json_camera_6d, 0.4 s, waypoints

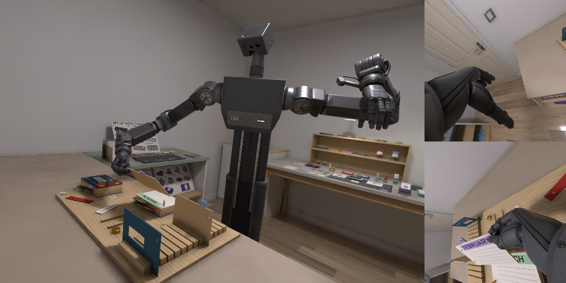R -321 107 842, 79 29 -54, -57 66 -49, 0, tips 13 35 104, 20 44 105, 5 44 105, -8 35 47, -18 35 42. L 428 -46 609, -10 99 12, 29 -8 95, 81, tips 13 10 103, 18 -89 104, 3 -90 105, -11 -90 102, -24 -88 86. Base. Camera 400, 10 -99 -12
{"right": {"position": [-0.321, 0.107, 0.842], "rotation": [-0.219, -0.694, -0.686, -0.573, 0.660, -0.486], "gripper": 0.000, "thumb": [0.013, 0.035, 0.104], "index": [0.020, 0.044, 0.105], "middle": [0.005, 0.044, 0.105], "ring": [-0.008, 0.035, 0.047], "little": [-0.018, 0.035, 0.042]}, "left": {"position": [0.428, -0.046, 0.609], "rotation": [-0.953, -0.133, 0.273, 0.285, -0.084, 0.955], "gripper": 0.081, "thumb": [0.013, 0.010, 0.103], "index": [0.018, -0.089, 0.104], "middle": [0.003, -0.090, 0.105], "ring": [-0.011, -0.090, 0.102], "little": [-0.024, -0.088, 0.086]}, "base": [0.000, 0.000, 0.000]}

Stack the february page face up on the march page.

{"right": {"position": [-0.307, 0.133, 0.890], "rotation": [-0.467, -0.214, -0.858, -0.344, 0.938, -0.047], "gripper": 0.000, "thumb": [0.020, 0.074, 0.074], "index": [0.015, 0.024, 0.093], "middle": [0.003, 0.023, 0.091], "ring": [-0.008, 0.035, 0.047], "little": [-0.018, 0.035, 0.042]}, "left": {"position": [0.428, -0.046, 0.609], "rotation": [-0.953, -0.134, 0.273, 0.285, -0.084, 0.955], "gripper": 0.081, "thumb": [0.013, 0.010, 0.103], "index": [0.018, -0.089, 0.104], "middle": [0.003, -0.090, 0.105], "ring": [-0.011, -0.090, 0.102], "little": [-0.024, -0.088, 0.086]}, "base": [0.000, 0.000, 0.000]}
